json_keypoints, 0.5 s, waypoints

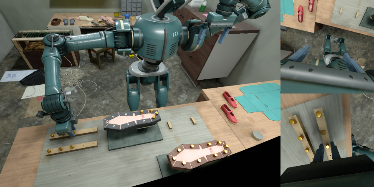R 424 -506 936, 1 0 -100, -100 1 -1, 22. L 245 187 1261, 0 0 -100, 0 -100 0, 110. Base. Camera 775 -298 1541, -65 20 -73, 22 97 7
{"right": {"points": [423.3, -506.5, 1056.3, 445.5, -506.3, 936.5, 403.1, -506.0, 936.1]}, "left": {"points": [245.2, 186.8, 1380.7, 245.1, 121.7, 1260.8, 245.2, 251.7, 1260.7]}, "base": [0.0, 0.0, 0.000]}

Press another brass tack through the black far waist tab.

{"right": {"points": [423.1, -506.6, 1056.5, 434.4, -506.4, 936.6, 413.9, -506.3, 936.4]}, "left": {"points": [245.2, 186.9, 1381.0, 245.1, 121.8, 1261.0, 245.2, 251.8, 1261.0]}, "base": [0.0, -0.2, 0.000]}
